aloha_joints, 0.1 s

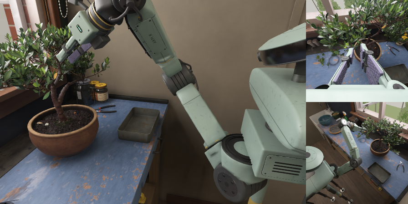R joints 46 123 -40 88 -104 111 53, 723 7 421, 78 -16 -61, -21 -98 0, 18. Torso joints 555. Camera 381 489 535, 19 -89 -42, -98 -22 1
[0.808, 2.155, -0.701, 1.527, -1.820, 1.942, 0.932, 0.15, 0.555]

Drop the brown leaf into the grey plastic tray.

[0.809, 2.150, -0.706, 1.530, -1.823, 1.937, 0.931, 0.15, 0.554]
